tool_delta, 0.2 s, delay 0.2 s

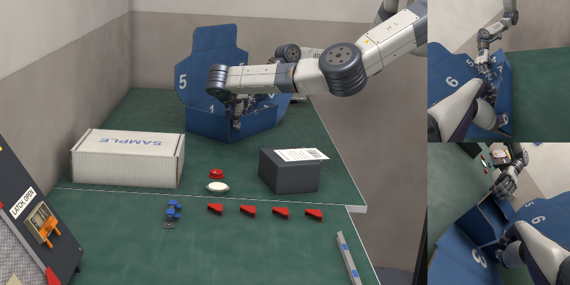R 142 472 1737, -38 92 5, -59 -20 -78, 0, tips 10 44 121, 17 54 126, 6 45 63, -10 43 56, -22 42 51. L 97 463 1510, 9 96 28, -32 29 -90, 32, tips 19 -25 124, 20 -72 125, 4 -72 124, -13 -81 122, -27 -71 109. Camera 520, 2 33 94, 100 -5 0

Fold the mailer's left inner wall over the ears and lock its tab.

R501500501500501500500t510526486i506470484m500500500r500500500l501499501 L474509505494504512496t497497499i500501499m500501500r500500500l500500500
